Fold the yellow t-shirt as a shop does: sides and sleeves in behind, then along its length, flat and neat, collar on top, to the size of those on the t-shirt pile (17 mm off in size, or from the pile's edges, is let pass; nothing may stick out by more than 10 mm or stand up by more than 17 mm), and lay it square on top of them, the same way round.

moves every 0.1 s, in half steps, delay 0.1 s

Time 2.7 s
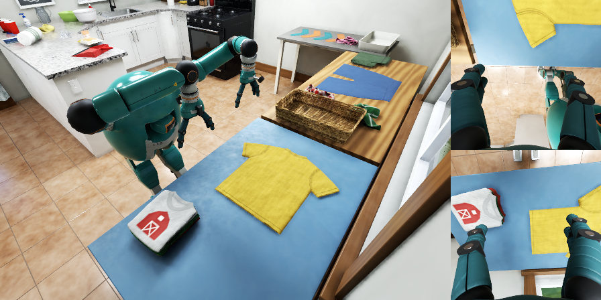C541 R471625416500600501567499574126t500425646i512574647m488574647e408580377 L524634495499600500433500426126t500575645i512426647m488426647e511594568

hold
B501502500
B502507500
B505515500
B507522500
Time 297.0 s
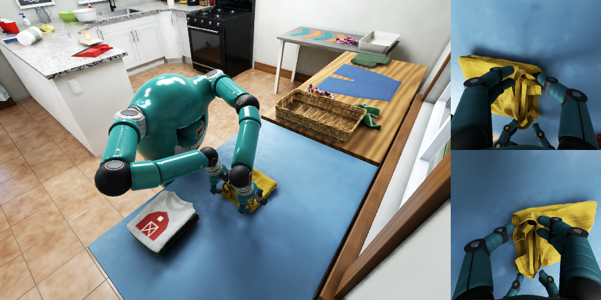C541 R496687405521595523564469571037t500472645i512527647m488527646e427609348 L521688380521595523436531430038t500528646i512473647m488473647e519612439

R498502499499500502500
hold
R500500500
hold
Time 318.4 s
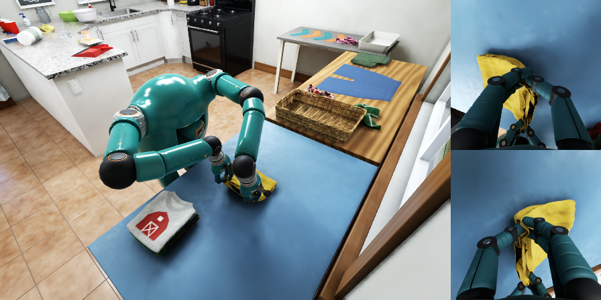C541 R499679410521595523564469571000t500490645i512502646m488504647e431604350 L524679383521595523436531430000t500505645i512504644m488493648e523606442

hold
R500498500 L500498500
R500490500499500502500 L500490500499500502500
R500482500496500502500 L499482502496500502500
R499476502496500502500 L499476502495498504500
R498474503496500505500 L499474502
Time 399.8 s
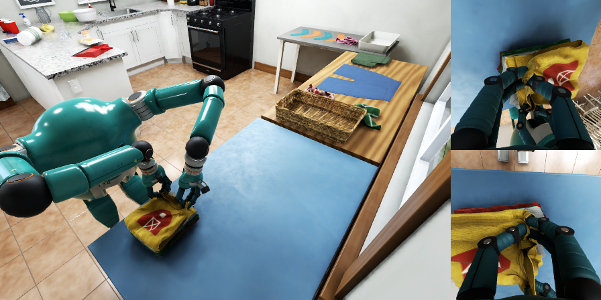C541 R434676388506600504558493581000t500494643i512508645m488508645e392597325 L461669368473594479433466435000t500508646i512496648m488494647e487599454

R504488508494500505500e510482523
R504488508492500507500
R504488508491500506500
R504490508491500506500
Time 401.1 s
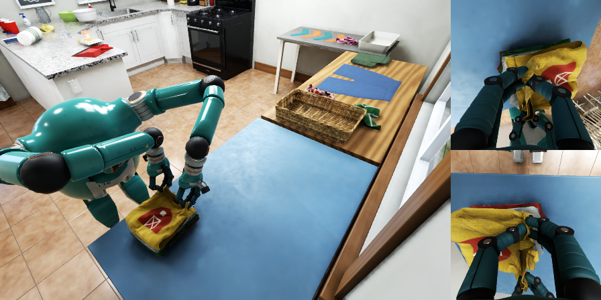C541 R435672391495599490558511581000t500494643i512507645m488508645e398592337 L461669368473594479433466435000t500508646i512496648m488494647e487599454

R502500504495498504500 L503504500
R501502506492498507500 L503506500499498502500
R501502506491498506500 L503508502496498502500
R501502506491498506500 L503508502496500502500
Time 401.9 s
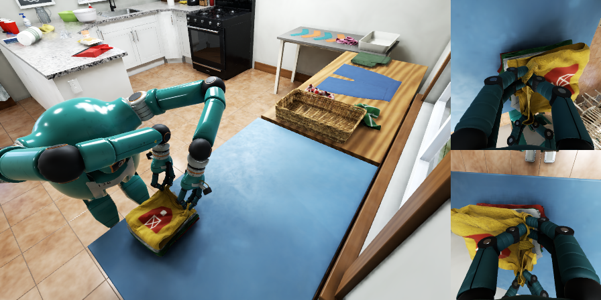C541 R435673393488597478554525581000t500494643i512507645m488508645e402593347 L462672368471593476434462435000t500508646i512496648m488494647e487601456

R499508504491496506500 L500512503
R500508503494496505500 L502512501499500502500
R500510503495498504500 L500512500498500503500
R499510502495498504500 L500510500
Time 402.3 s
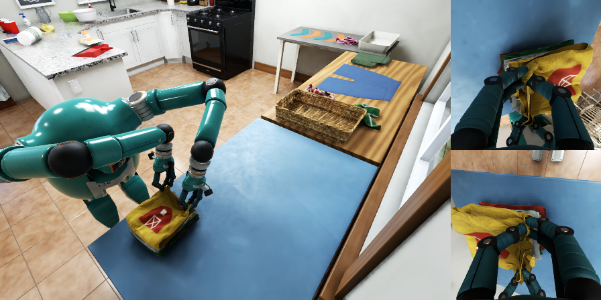C541 R435675393485595473551531580000t500494643i512507645m488508645e404594350 L462674369469592475434461436000t500508646i512496648m488494647e488602457

R499508502495498504500 L500510500
R499506502
R500502500
hold
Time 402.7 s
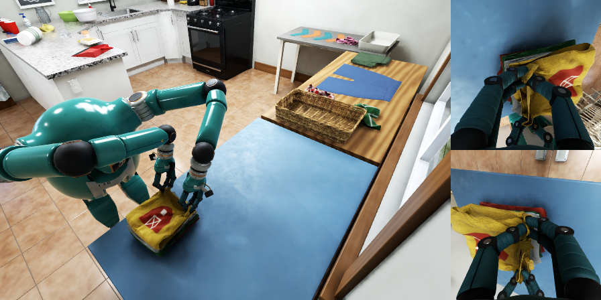C541 R435676394483594470549534580000t500494643i512507645m488508645e405595353 L462675369468591475435460436000t500508646i512496648m488494647e488604457

R500500500
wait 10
R502502501502500497500t500515492i500488494m500487494 L502502501505500494500t500476486i500519489m500516491
R502502504508500493500t500501498i500500499m500499499 L503504502510500487500t500493493i500503495m500502496
R502502504510500493500t500485502i500514501m500514501 L503504500513500487500t500512498i500484498m500485499
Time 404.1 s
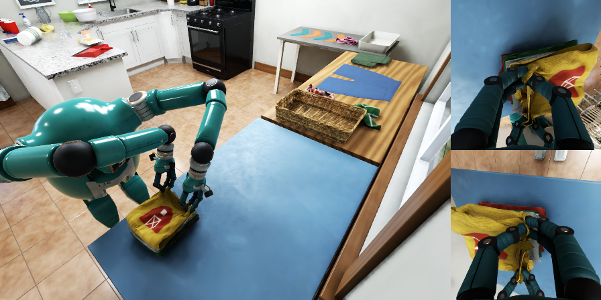C541 R435676394485595471550532580000t500494643i512507645m488508645e405595352 L462676369471593477433463435000t500508646i512496648m488494647e488603456

R502502504512500494500t500479503i500519502m500519502 L503502500514500485500t500520500i500483499m500480500e492478471
R502502504512500494500t500478503i500519502m500520502e490492480 L503502502514498485500t500522501i500477500m500478501
R502500504510500493500t500487501i500511501m500511501 L502500504514500485500t500514501i500485501m500487501
R504500505510500493500t500496500i500504500m500504500 L503500502514500485500t500504500i500492500m500495500
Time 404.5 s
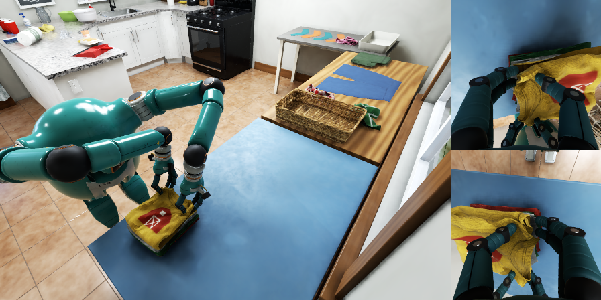C541 R436676395490597480551523583034t500474645i512525647m488525647e403595348 L463676370481597486431477432033t500526645i512477646m488475646e486599450

R504502505512500494500 L505502504514500485500i500498500
R502500504510500493500 L503498502514500485500m500501500
R502498504510500493500 L503498502514500485500i500501500
R504498505510500493500 L503498502514500485500
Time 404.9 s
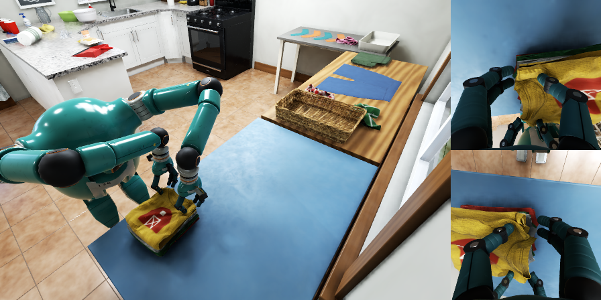C541 R437677396495599487552514584038t500472645i512527646m488527647e402595344 L464676371492600497429492430038t500528645i512473646m488473646e485596444

R504500505510500493500t500501500 L503498502515500487500
R502500504512500494500 L502498501515500487500
R500500500511500496500 L500498500514500485500
R500498500506500495500
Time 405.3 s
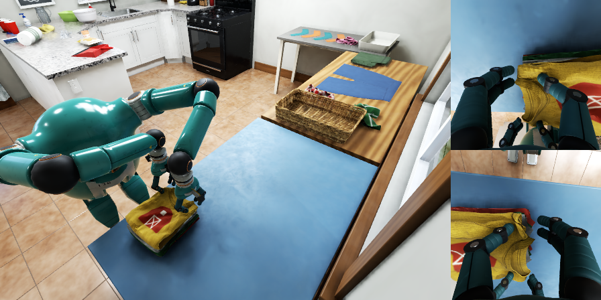C541 R437676397499600496553504585038t500472645i512527646m488527647e400595339 L465676371502600508429507430037t500528645i512474646m488473646e482594438

R500500500t500502500 L500500500502500497500
hold
hold
Lt500499500
hold
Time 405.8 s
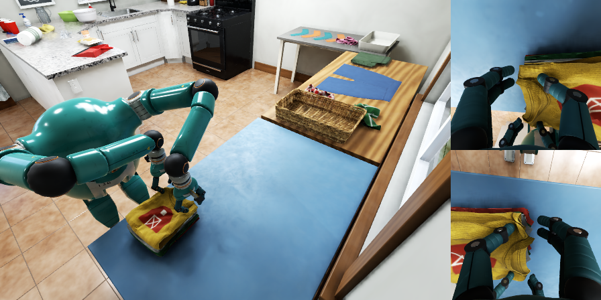C541 R437676397501600497553502585037t500473645i512527646m488527647e399596337 L465676371505599510429511431037t500528645i512474646m488473646e481593435

hold
L500500500
R500500503
R501500506
R503502510
R503502510503500500500t500500501
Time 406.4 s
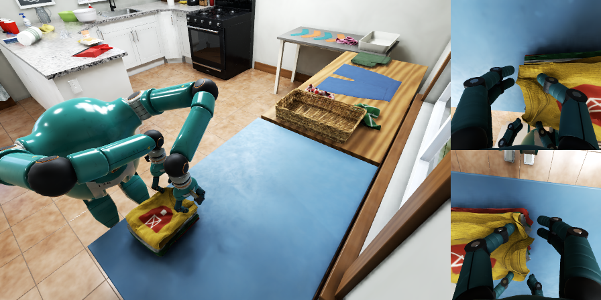C541 R437676398501600497553502585037t500473645i512527646m488527647e399596338 L465676371505599510429510431037t500527645i512474646m488473646e481593435

R503502510 L500498500
R503502510504500498500 L500494500499498502500
R503502512t500501499 L500490500
R503502510502500497500t500502499 L500490500498498503500
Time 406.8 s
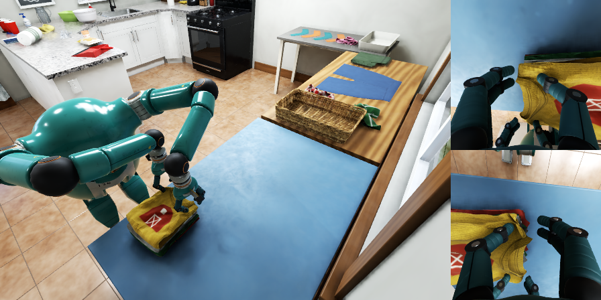C541 R438676400502600500553499585039t500471646i512527646m488527647e400596339 L465675371504599509429510430037t500527645i512474646m488473646e481593436

R503502510504500498500 L502488501
R503502510504500498500t500503499 L502488501498498503500
R503498510 L498486499
R501484506 L497482498497498500500
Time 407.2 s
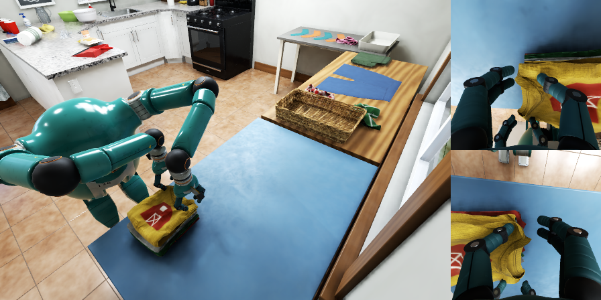C541 R439676402503600501553497585038t500472646i512527646m488527647e400597339 L465672371502600508430507429036t500527645i512474646m488473646e482592437

R500470500 L494476495497496500500
R499462494 L493470492498496503500
R497460490t500499500e486474492 L490470490498496503500
R492460481499502502500e481472485 L490474487498494503500
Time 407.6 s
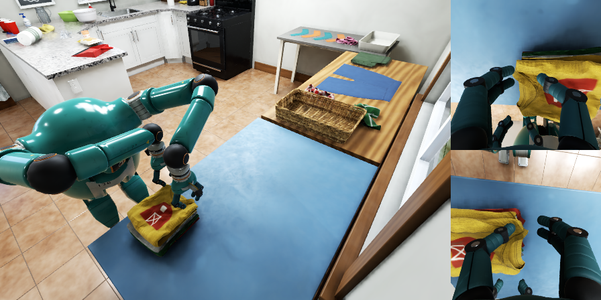C541 R439670402503600502553497585036t500474645i512527646m488527647e399594339 L464667370501600506432505427036t500527645i512474646m488473646e481591438

R485462471e477476477 L487478485499494502500
R482470464499502502500e475482471 L485482483499494502500
R479478461497504500500e472482468 L482484481
R478484460e472486468 L480488477499496502500
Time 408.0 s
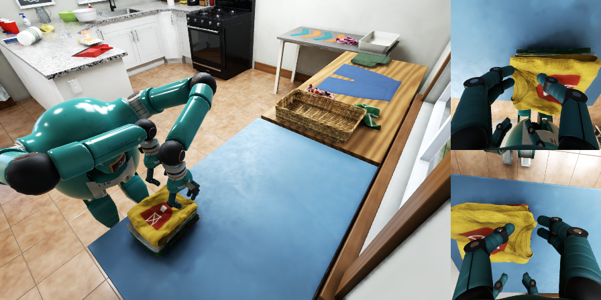C541 R436662395503600501554498584037t500473645i512527646m488527647e395589334 L460662367499600505435503424036t500527645i512474646m488473646e480589436

R479488459 L479490474499494502500
R477488457500502500500 L478490473497494500500e485488476
R476492456499504502500 L476492472497494500500
R476492456497504500500 L475492471
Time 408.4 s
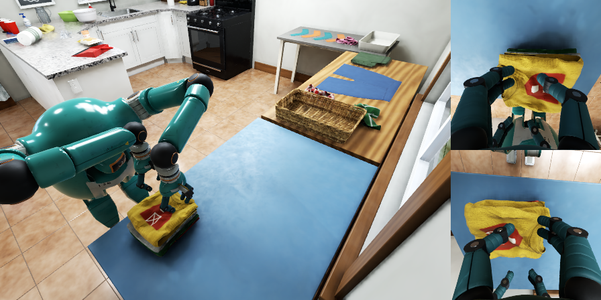C541 R431660386503600500556499583037t500473645i512527646m488527647e388587327 L456660361499600503438502422036t500527645i512474646m488473646e477587432

R476496456 L476494469499496502500
R476496456498502499500 L476496469499496502500
R477496457500504500500 L476498472499496502500
R479498461e469494478 L478498473499496502500
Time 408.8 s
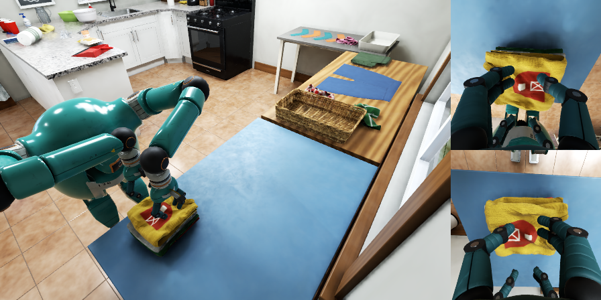C541 R426659377503600499557499582037t500473645i512527646m488527647e381586319 L450659355498600503440501420036t500527645i512474646m488473646e474587425

R483500469499502502500e473494482 L483498477
R491500483 L491500488500498500500
hold
hold
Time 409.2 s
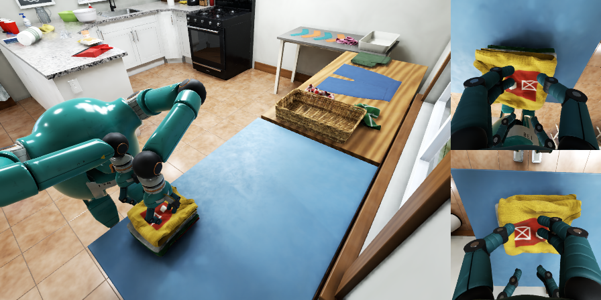C541 R423659371503600498558500581037t500473645i512527646m488527647e375586315 L447659351497600502442500419036t500527645i512474646m488473646e472587421

hold
R496504495 L494508495
R491508488498500499500 L487514487
R488514486 L484518485
